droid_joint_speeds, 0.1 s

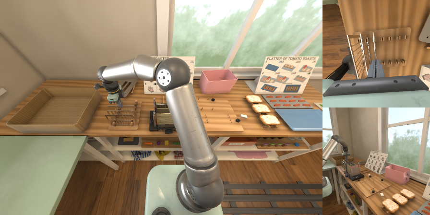R joints -21 40 37 82 -25 67 -29, 461 408 964, 0 0 -100, 100 0 0, 2. Torso joints 474. Base. Camera 10 150 1481, 64 0 -77, 0 -100 0

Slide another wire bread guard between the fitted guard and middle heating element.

[0.04, -0.22, 0.08, -0.26, 0.15, 0.44, -0.13, 1.00, -0.001, 0.000, 0.000, 0.00]
